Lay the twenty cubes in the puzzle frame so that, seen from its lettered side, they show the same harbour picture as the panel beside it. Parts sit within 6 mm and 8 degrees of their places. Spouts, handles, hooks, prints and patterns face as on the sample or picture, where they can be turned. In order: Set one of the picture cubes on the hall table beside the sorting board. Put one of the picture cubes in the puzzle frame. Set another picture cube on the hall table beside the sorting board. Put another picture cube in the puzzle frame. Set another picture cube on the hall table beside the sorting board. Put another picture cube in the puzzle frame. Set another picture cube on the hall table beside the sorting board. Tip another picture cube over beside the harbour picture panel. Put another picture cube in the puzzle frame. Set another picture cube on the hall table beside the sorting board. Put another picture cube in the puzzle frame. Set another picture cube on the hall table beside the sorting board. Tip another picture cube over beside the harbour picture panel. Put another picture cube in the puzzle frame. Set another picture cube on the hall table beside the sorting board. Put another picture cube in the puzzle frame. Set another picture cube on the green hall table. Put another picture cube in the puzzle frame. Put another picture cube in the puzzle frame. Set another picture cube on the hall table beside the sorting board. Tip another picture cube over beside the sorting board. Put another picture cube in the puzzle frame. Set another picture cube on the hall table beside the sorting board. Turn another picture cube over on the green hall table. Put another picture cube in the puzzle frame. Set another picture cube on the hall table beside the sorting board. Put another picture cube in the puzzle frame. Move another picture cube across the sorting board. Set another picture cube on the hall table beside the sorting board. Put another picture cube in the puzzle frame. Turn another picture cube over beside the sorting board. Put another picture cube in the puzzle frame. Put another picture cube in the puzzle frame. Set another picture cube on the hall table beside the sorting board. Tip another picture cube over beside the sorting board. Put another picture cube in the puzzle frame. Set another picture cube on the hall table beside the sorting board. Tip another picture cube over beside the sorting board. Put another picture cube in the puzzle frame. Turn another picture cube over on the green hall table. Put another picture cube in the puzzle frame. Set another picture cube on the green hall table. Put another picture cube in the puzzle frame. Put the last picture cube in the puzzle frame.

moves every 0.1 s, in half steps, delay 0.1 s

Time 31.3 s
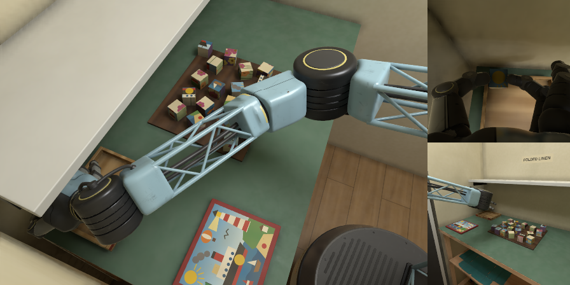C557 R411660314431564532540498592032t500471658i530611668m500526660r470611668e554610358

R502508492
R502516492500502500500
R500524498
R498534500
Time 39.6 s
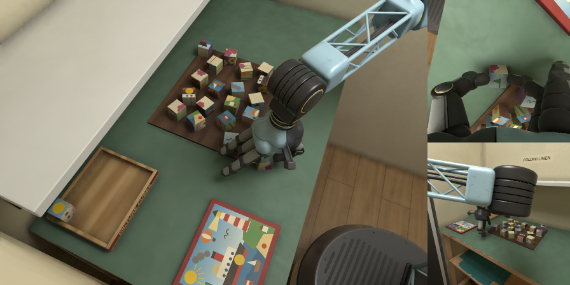C557 R535674348496600500401496489032t500471658i530613667m500526660r470613667e634588411

hold
R500502502
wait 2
R500500500
R500498500
R500496500
R500492500
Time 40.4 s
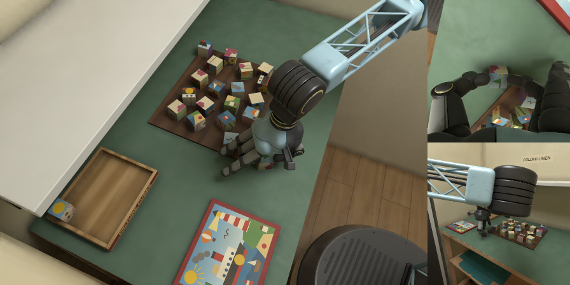C557 R535674349496600500401496489032t500471658i530613667m500526660r470613667e634588411

R500478500
R498460500500502500500e498482501
R487432495500508500500e491470504
R470418487500520500500e466466498
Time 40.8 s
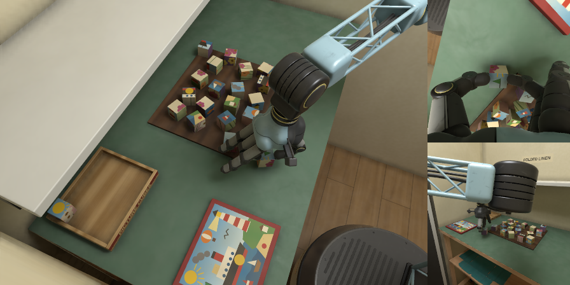C557 R535669349496600500401496490032t500471658i530613667m500526660r470613667e634585411

R435440471500542500500e423480488
R405480457500564500500e389508476
R401532457500564500500
R422562465500552500500
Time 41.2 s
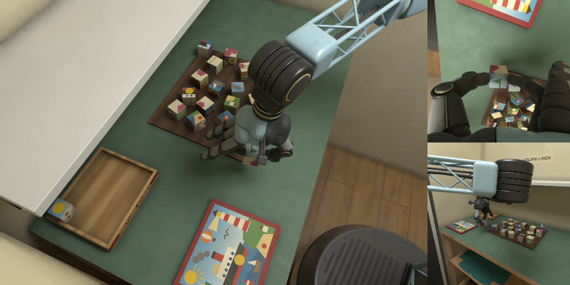C557 R521660343496600501403496523032t500471658i530613667m500526660r470613667e621582409

R457572482500530502500e456548479
R483566494500514502500e486544489
R498546500e503528497
R502524500e502512499
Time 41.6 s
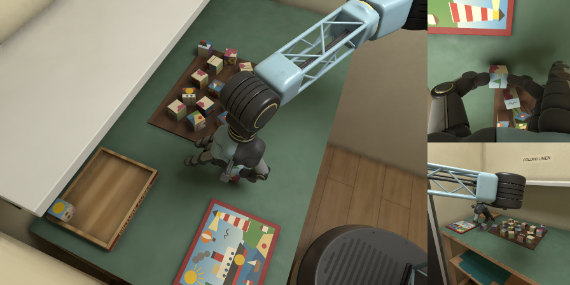C557 R513673339497600502409496541032t500471658i530613667m500526660r470613667e609590405

R500510500e506508501
hold
hold
R500500500
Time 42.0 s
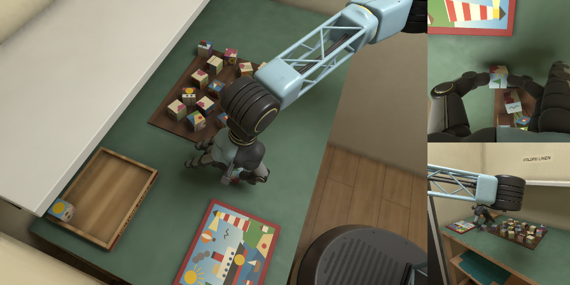C557 R513675339496600502409496541032t500471657i530613667m500526660r470613667e609592404

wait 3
Rt500501500i500503498m500497499r500503498
R500502500i500501499m500499500r500501499
Rt500499500i500501500m500501500r500501500
R500500500i500499501r500499501
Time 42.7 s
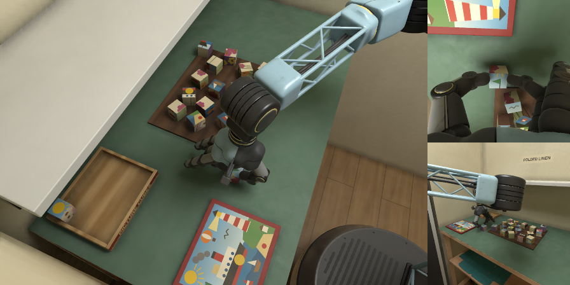C557 R513675339496600502409496541032t500471658i530614666m500526660r470614666e609592404

R500488500t500498500m500502500
R500476500498500501500t500498500m500502500
R501470504479498510500t500497500i500504497m500503500r500504497e554514515
R504478509459498517500i500508494r500508494e603558518
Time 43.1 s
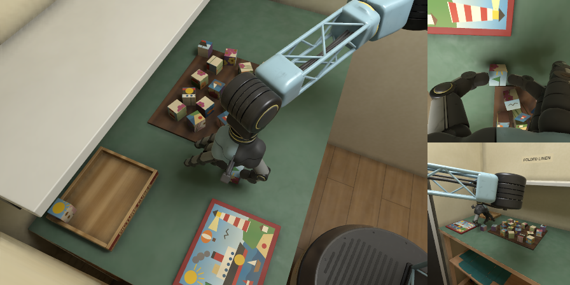C557 R513671339495600501409496540035t500469657i530613667m500528660r470613667e610590405

R509488516441498523500m500502500
R509498514432496527500i500506495r500506495e640574508
R505504513432498527500i500505496r500505496e624548504
R503504515438500527500i500505496r500505496e598526502
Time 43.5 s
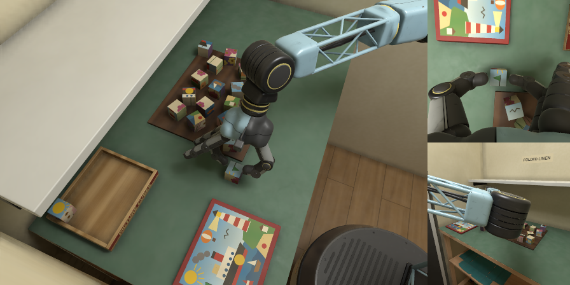C557 R514669340481590462408497539039t500467657i530620662m500530660r470620662e632603408

R502504511452500522500i500504496r500504496e568524497
R503504507466500515500e544520496
R501500502480500508500i500503497r500503497e523510497
Ri500505496r500505496
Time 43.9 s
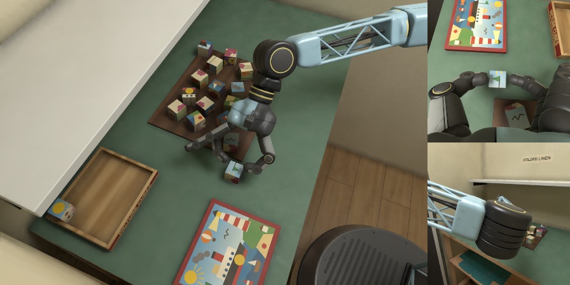C557 R514669341471572437408498540040t500467657i530621660m500530660r470621660e646607408

Ri500503497r500503497
Ri500503497r500503497
hold
hold
hold
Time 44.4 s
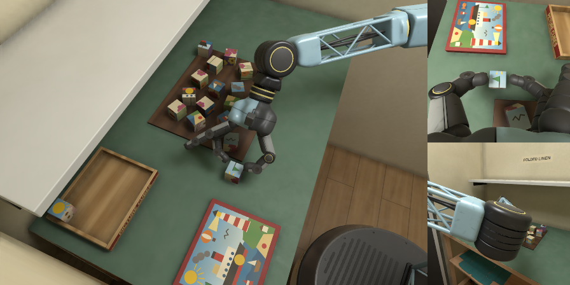C557 R514669341470571436408498540040t500467657i530625657m500530660r470625657e647607408

R498510500e498496501
R499520498e493492503
R499526498e493486504
R500522498t500502500m500498500e493484504
R500514500t500506500m500495500e495490503
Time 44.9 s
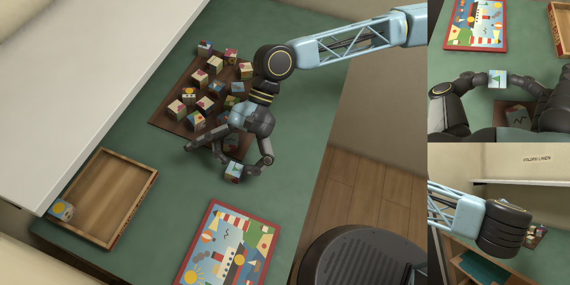C557 R514672341470571436408498540040t500467657i530625657m500530660r470625657e646606408

R500508500e496496501
Rm500495500
Rt500499500i500499501m500499499r500499501
Rt500500499i500495505m500497498r500495505
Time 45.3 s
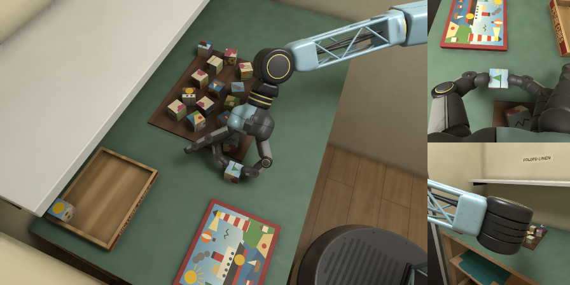C557 R514674341470571436408498540033t500471658i530625657m500527660r470625657e646604408

R500500500i500493506r500493506
R500498500i500493506m500497499r500493506
R502496500t500501500i500495504r500495504
R500494500i500495504r500495504
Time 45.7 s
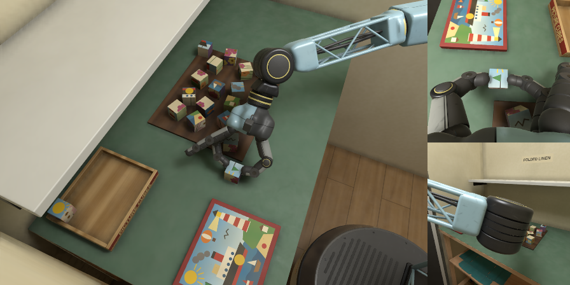C557 R513674341470571436408498540033t500470657i530619662m500526659r470619662e646604408

R500492500t500502500
R500480498r500497502
R499466498m500498500
R489440495500506500500e498468508
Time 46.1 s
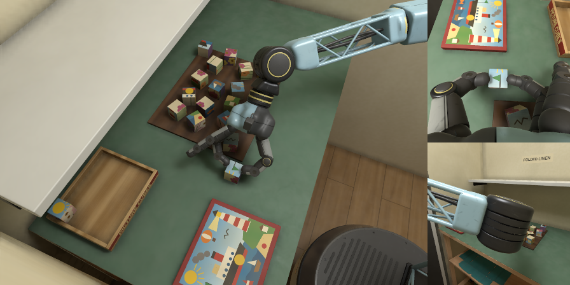C557 R514672341470571436408498540032t500470658i530614666m500526659r470614666e646603409

R471426491500514500500r500498501e492462508
R441442480500528502500m500497499r500497502e472456508
R413472468500542502500e447452506
R405496466500546500500e436454504
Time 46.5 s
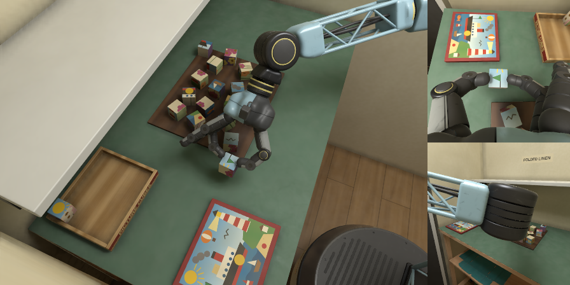C557 R508660339464571439413498549032t500471658i530614666m500526660r470612667e643595411

R417498468500542500500
R428498475500538502500
R430500474500534502500e436466493
R431500472500534502500e445516487
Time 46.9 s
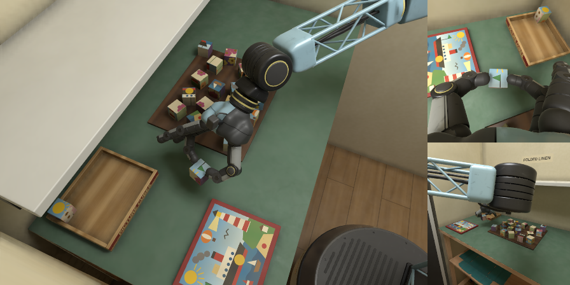C557 R490660334449572452430498572032t500471658i530614666m500526660r470611668e630585411

R430500474500536502500e453562481
R430500475500536502500e452566478
R422500474501540502500e435566471
R411502467501544502500e419570461
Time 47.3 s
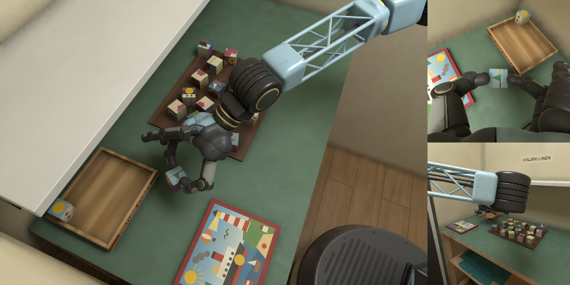C557 R476659329439571465449499586032t500471658i530614666m500526660r470611668e619591407

R404502463501548502500e405578447
R401500465500548502500e396574437
R399500464500550500500e385552430
R399502464502550500500e377528426
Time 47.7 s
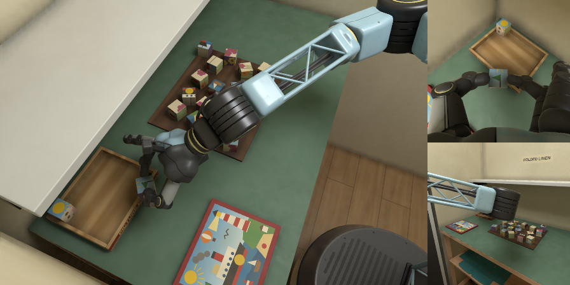C557 R458659322431571485477499597032t500471658i530614666m500526660r470610668e601604398

R400502462501550502500e377518418
R403502465501548502500e381518411
R407502466502546500500e385514403
R407502466502546500500e387506396
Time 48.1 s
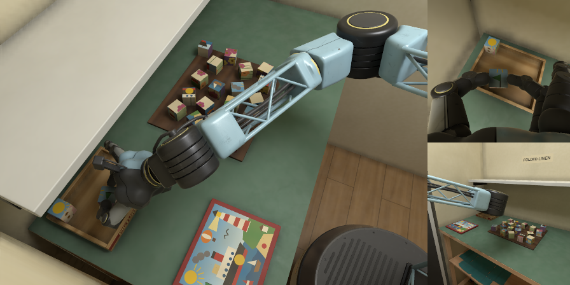C557 R438659316430571507510499600032t500471658i530614666m500526660r470610668e577608383

R417500468502540500500e402500401
R436500475501532502500
R460500487501522502500
R481502494
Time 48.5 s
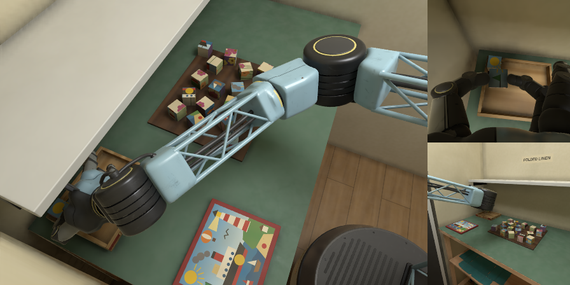C557 R422660310435572526536499593032t500471658i530614666m500526660r470610668e558608364

R494500501502504500500
hold
hold
hold
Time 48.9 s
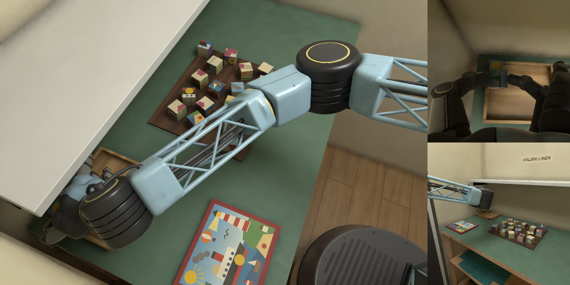C557 R419660310436571530540498591032t500471658i530614666m500526660r470610668e555608360

R502500500
hold
hold
R500500500
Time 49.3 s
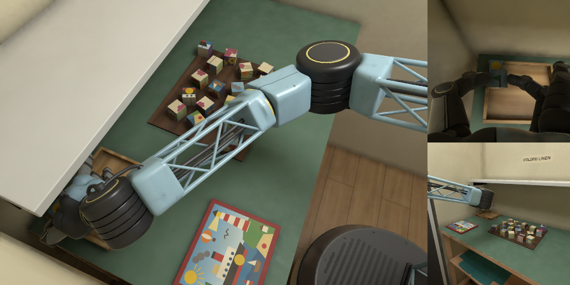C557 R419660310436571530540498591032t500471658i530614666m500526660r470610668e555608360

hold
hold
R502504500500502500500
R504508501500504500500
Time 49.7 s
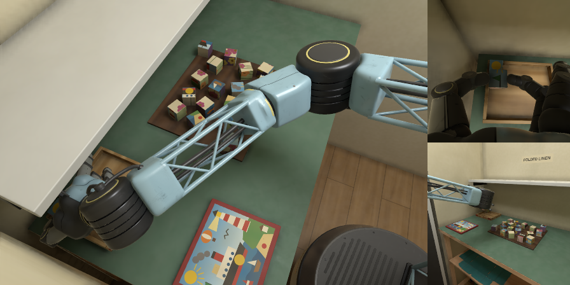C557 R419660310436571530540498591032t500471658i530614666m500526660r470610668e555608360

R502518499
R500524500
R498534500
R498540500e502522490
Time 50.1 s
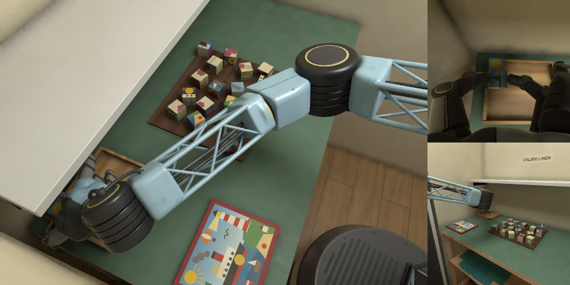C557 R420663310437571531542498591032t500471658i530614666m500526660r470610668e555609359

R497542497e501524488
R495536497e499520487
R495520497
R495508497
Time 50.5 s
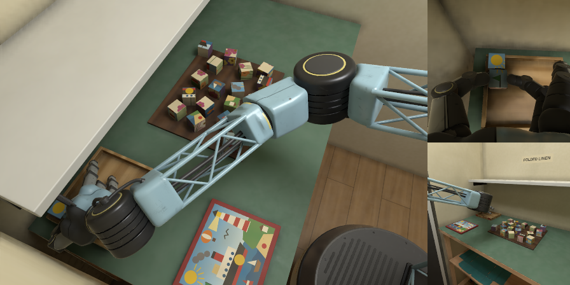C557 R419671310437571531542498591032t500471658i530614666m500526660r470610668e555613357

R497502497
hold
hold
R500500500
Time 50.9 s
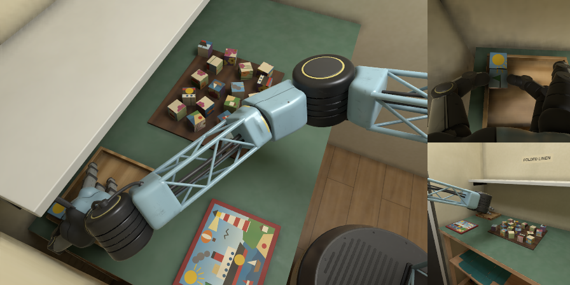C557 R418672309437571531542498591032t500471658i530614666m500526660r470610668e555614357

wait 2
Rm500499500e498492501
Rt500499500m500499500e495484503
Rm500501500
R500498500
R500484500t500498500i500501499m500502500r500501499
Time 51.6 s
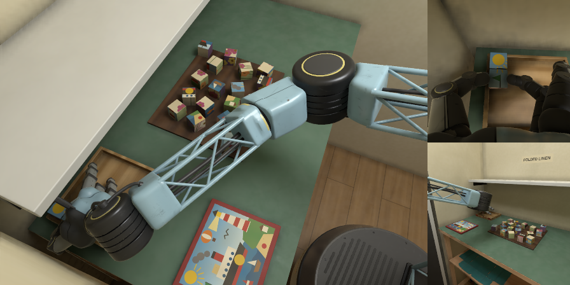C557 R418672309437571531542498591032t500470658i530614666m500526660r470610668e554612357

R503468505t500497500i500505496m500504500r500507495
R516454530i500508494r500511492
R529454560499500498500i500508493r500511492
R544468594i500506495r500508494e557486575
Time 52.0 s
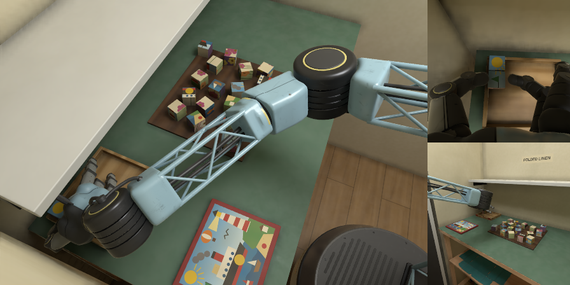C557 R419667310437571531542498591037t500468658i530618663m500529660r470616664e555609359

R554486611i500504496r500504496e572498580
R558500620499498498500r500502498e582506581
R558500620r500503497e588500580
R560500621i500501499r500503497e588498574
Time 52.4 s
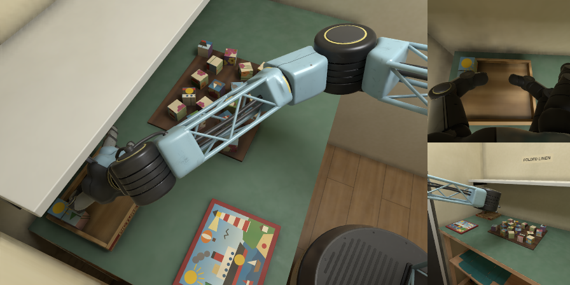C557 R429663331437572530542498591039t500467658i530623658m500530660r470621660e568608375

R560500621500500498500r500505496e587496567
R558500620e586494561
R558500620499498496500r500504496e587490557
R558500620r500501499e587492551
